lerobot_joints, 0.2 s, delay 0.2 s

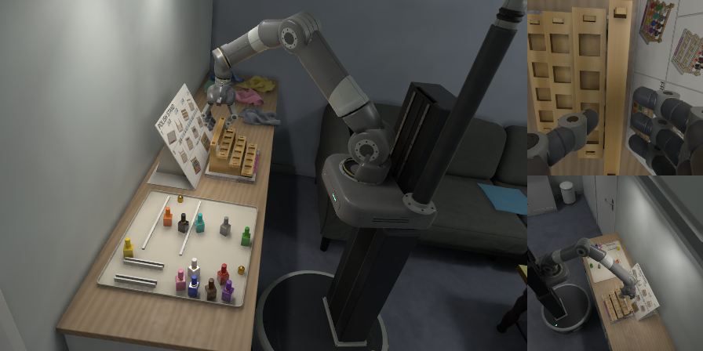R joints 34 44 -18 82 -2 64 -64, 504 -465 968, 2 -1 -100, 98 -18 2, 35, tips 0 -30 176, 30 28 178, 0 28 178, -30 28 178. Torso joints 797. Base. Camera 558 920 1687, -16 -81 -57, -99 10 13
{"j1.pos": 34.3, "j2.pos": 44.5, "j3.pos": -18.4, "j4.pos": 82.0, "j5.pos": -1.6, "j6.pos": 64.4, "j7.pos": -63.9, "grip.pos": 23, "thumb_x.pos": 0.0, "thumb_y.pos": -30.3, "thumb_z.pos": 175.6, "index_x.pos": 30.3, "index_y.pos": 28.4, "index_z.pos": 178.4, "middle_x.pos": 0.0, "middle_y.pos": 28.1, "middle_z.pos": 178.1, "ring_x.pos": -30.3, "ring_y.pos": 28.1, "ring_z.pos": 178.2, "t1.pos": 797.3, "forward.pos": 0.0, "left.pos": 0.0, "turn_left.pos": 0.0}

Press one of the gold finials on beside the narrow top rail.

{"j1.pos": 34.2, "j2.pos": 43.3, "j3.pos": -18.7, "j4.pos": 81.4, "j5.pos": -2.7, "j6.pos": 66.6, "j7.pos": -64.3, "grip.pos": 23, "thumb_x.pos": 0.0, "thumb_y.pos": -30.4, "thumb_z.pos": 175.5, "index_x.pos": 30.3, "index_y.pos": 29.0, "index_z.pos": 178.4, "middle_x.pos": 0.0, "middle_y.pos": 27.8, "middle_z.pos": 178.0, "ring_x.pos": -30.3, "ring_y.pos": 27.9, "ring_z.pos": 178.1, "t1.pos": 797.3, "forward.pos": 0.2, "left.pos": 0.0, "turn_left.pos": 0.0}
